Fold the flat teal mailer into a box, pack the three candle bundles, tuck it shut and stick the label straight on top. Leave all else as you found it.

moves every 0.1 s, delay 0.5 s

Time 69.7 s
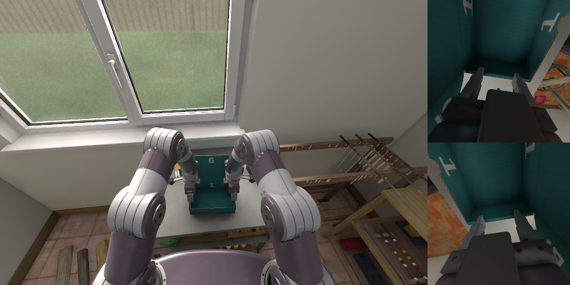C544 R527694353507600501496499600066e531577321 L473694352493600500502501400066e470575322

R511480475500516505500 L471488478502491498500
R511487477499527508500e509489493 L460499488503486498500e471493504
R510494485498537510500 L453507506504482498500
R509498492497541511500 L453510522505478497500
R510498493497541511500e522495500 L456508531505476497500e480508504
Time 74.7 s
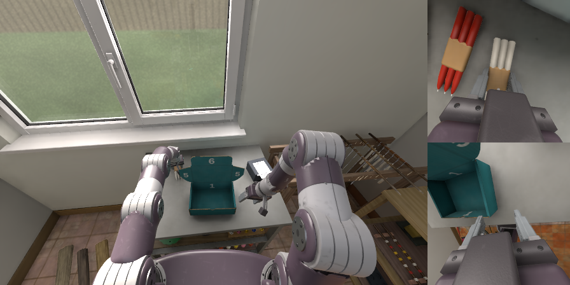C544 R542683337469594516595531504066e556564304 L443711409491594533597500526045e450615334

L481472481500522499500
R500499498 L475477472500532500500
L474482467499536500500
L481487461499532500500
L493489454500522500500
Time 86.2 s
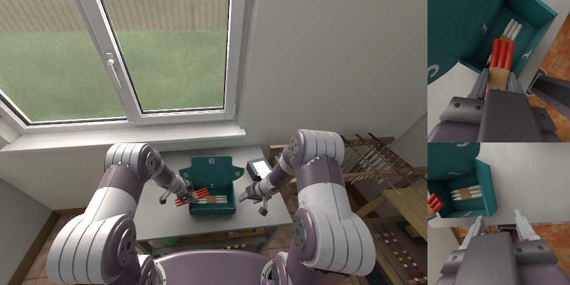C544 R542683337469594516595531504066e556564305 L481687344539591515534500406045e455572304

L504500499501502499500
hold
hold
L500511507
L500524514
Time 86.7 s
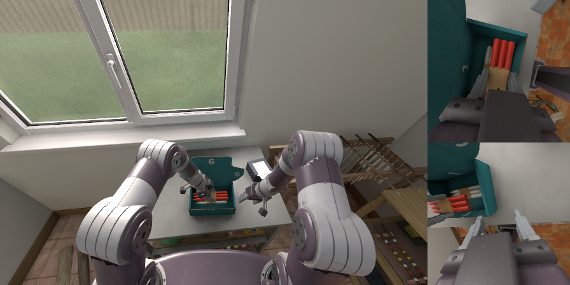C544 R541684337469594516595531504066e556565305 L502689345542591501503500400045e468576310

L499533514
L499535510
L499528505
L499517501
L499507499
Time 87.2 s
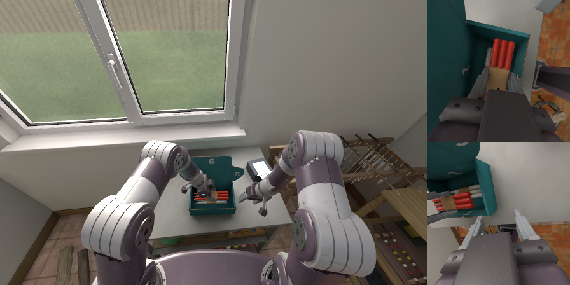C544 R542684337469594516595531504066e556565305 L503692348542591501503500400045e469579312

L500502498
hold
hold
L499498499500500500526
L499495499
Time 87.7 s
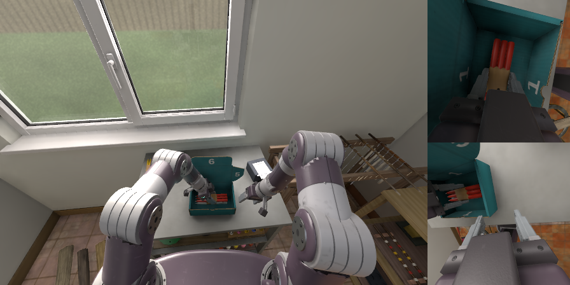C544 R542684337469594516595531504066e556565304 L502707351542591501503500400045e469593318

L500484497
L499472494
L494462488500498500500
L486460483500494500500
L469473486500487500500
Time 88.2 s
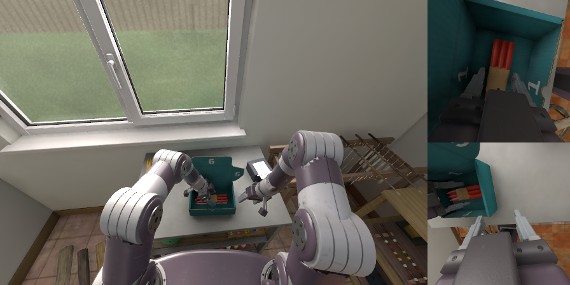C544 R541684337469594516595531504066e556565304 L502706351542591502503500400071e469594318

L453489493500480499500
L445498499500476499500
L443501504501474499500e469498490
L444502509501472499500e471501493
L445502513501472500500e474503495
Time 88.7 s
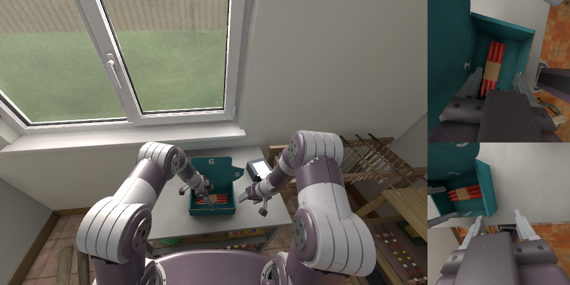C544 R541684337469594516595531504066e556565305 L498690346542591506510502401071e467579311

L446502519501472500500
L447503525501471500500
L449504530501471500500
L452504533501473500500
L455504536501474500500
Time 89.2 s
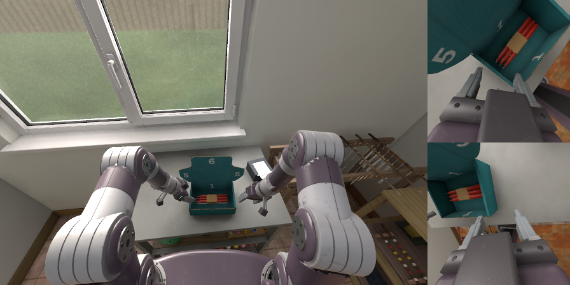C544 R542684337469594516595531504066e557564305 L469689349537589526554502416071e451575304

L457503538502475500500
L459503540502476500500
L459503541501477500500
L460503542501479501500
L461502541502481501500
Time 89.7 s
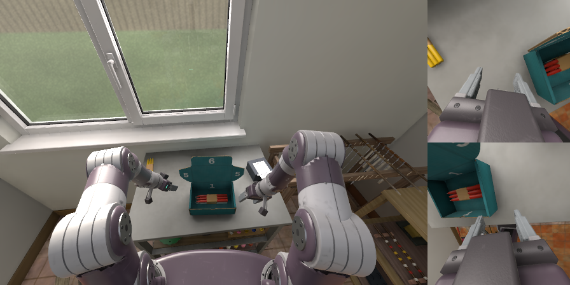C544 R542683337469594516595531504066e556564304 L442691365521588542588501453071e440579306

L463501538502483500500
L466501534501485500500
L468502533502486500500
L467504533502486500500
L468508530502487500500
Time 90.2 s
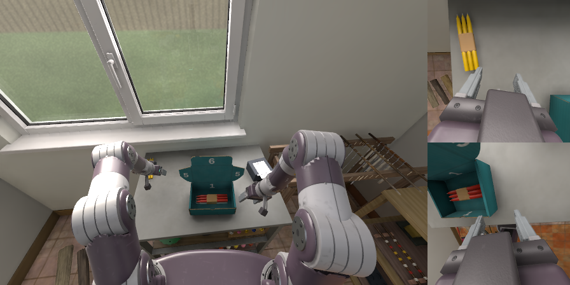C544 R542683337469594516595531504066e557564304 L420693387503588548600501493071e432586318

L477518519501491501500
L489522508
L496514502
hold
hold
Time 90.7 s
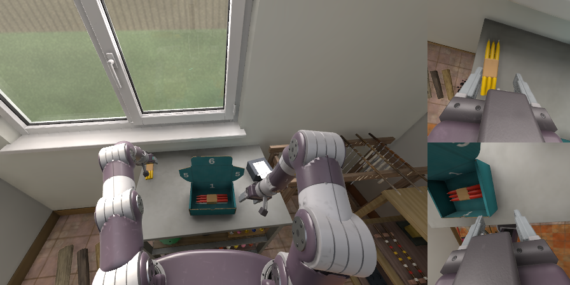C544 R542683337469594516595531504066e557564304 L402695406491587549598499519071e426597327

hold
hold
L500509499500501500500
L499519499500502500500
L499520499
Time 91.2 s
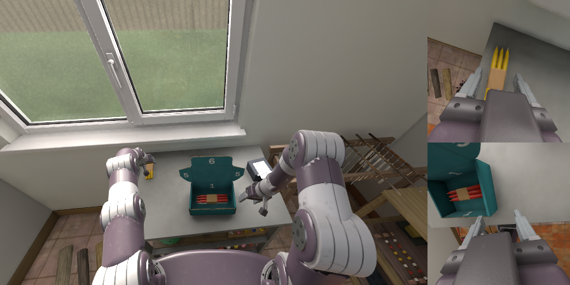C544 R542683337469594516595531504066e557564304 L398702409488587548597500525071e425611329

L500515500
L500507499
hold
hold
L501499499
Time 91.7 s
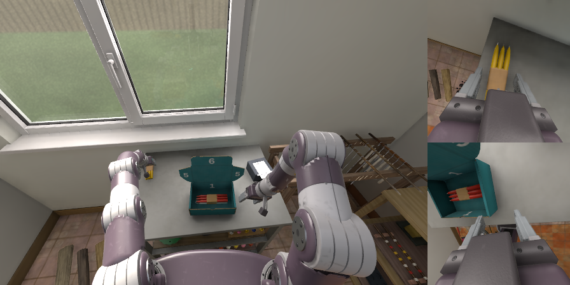C544 R542683337469594516595531504066e557564304 L397707409489587548597500523071e424616329

hold
L501499499500500500460
L501498499501500500460
L501498499501500500460
L500499498500500500490
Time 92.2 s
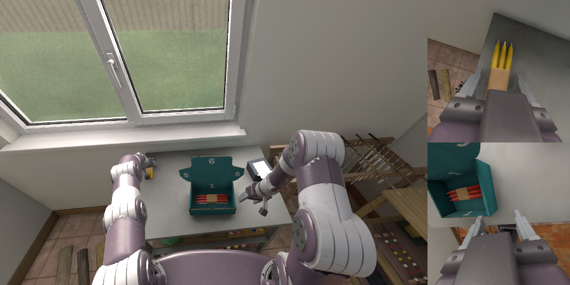C544 R542683337469594516595531504066e557564304 L397710410489587549597500523071e424620328

L500499498500500500490
L500499499500500500490
L501496498
L502485497
L505474493500501500500
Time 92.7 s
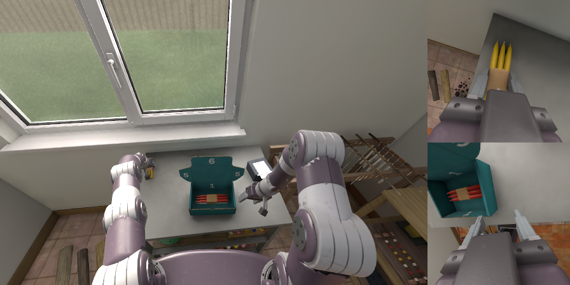C544 R542683337469594516595531504066e557564304 L397710410489586549597500523045e424620328

L512475482500507500500
L519482471499513500500
L521486465499516500500
L523490461499516500500
L525493457500517499500
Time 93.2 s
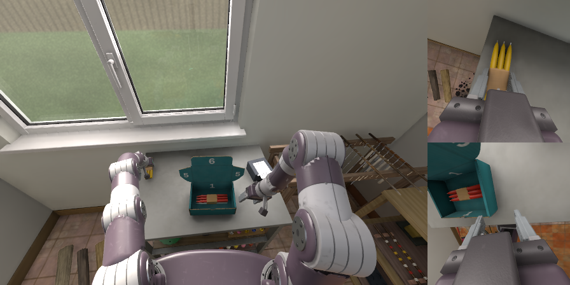C544 R542683337469594516595531504066e557564304 L398706409489586549597500523045e425617328

L529493454500519499500
L532492453500520500500
L534492453499518500500
L535491454499515499500
L536490456499514499500
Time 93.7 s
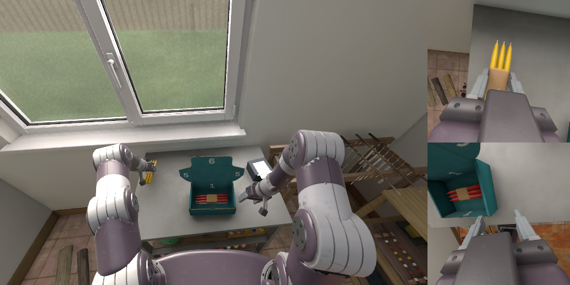C544 R542683337469594516595531504066e557564304 L408699393500586550600500498045e424596325

L537490456500514499500
L537490456500514499500
L538490458499514499500
L541491462499515499500
L545491468500517499500e521489484
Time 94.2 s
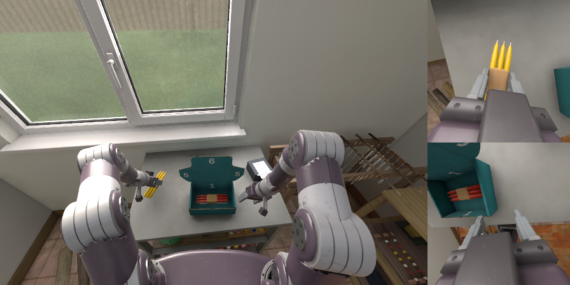C544 R542683337469594516595531504066e557564304 L424694369516586548595501468045e427584314

L550492477500521500500e524492491
L554494486500526499500e524494503
L556495496500528499500e524498511
L556496501500527499500
L555496503500526499500
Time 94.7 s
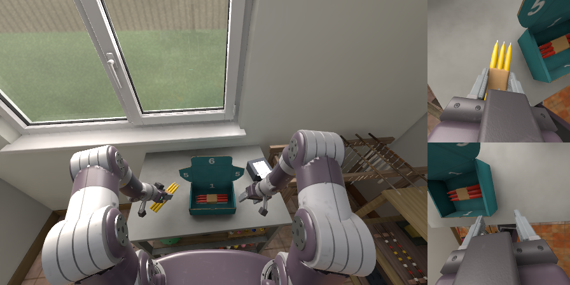C544 R542683337469594516595531504066e556564305 L445689348528587542583501444045e435575303

L556496503500526499500
L556496503500526499500
L553496503500525499500
L542500502500520499500
L530504502500515499500
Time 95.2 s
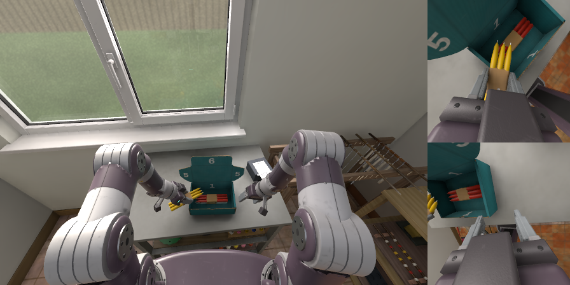C544 R542683337469594516595531504066e556564304 L474687343543587524548501412045e449572304

L516503501501508499500
hold
hold
hold
L500508507
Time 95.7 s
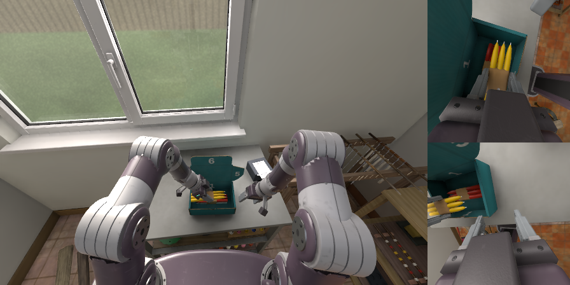C544 R541683337469594516595531504066e556564304 L500687345549587504508500400045e464574311

L500518514
L499525514500500500500
L498528511
L498522505
L499514500
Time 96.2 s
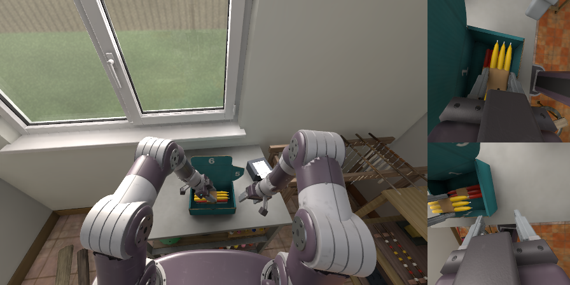C544 R542683337469594516595531504066e556564304 L503688346550587502503501400045e466576313

L499506499
hold
hold
L500499499
R499499499500500500460 L500499499500500500518
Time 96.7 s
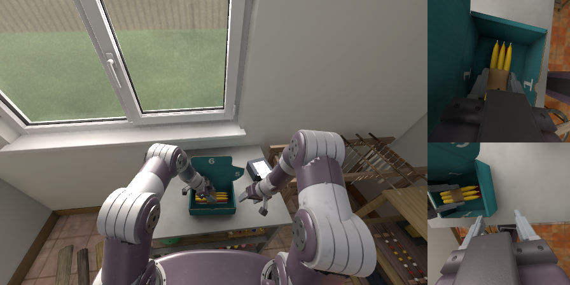C544 R542683337469594516595531504066e556564304 L503700351550587502503500400045e467589319

R499499499500500500460
R500499499500500500460 L500496499
R500499499500500500470 L500485496
L500472493
Re500500500 L498460488500500502500e500461487
L496453485500500504500
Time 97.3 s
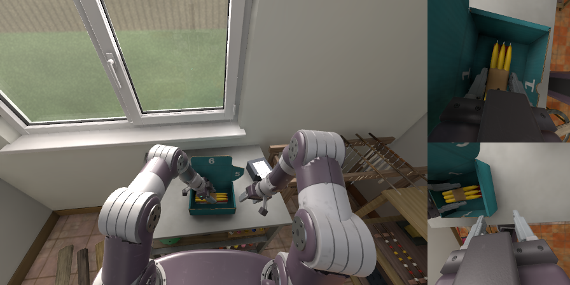C544 R541683337469594516595531504045e556564304 L503701351550587502503500400063e467590319

L494449491501500508500
L492448499502500512500
L492446505502500515500
L493447507502500516500
L493448509502500517500
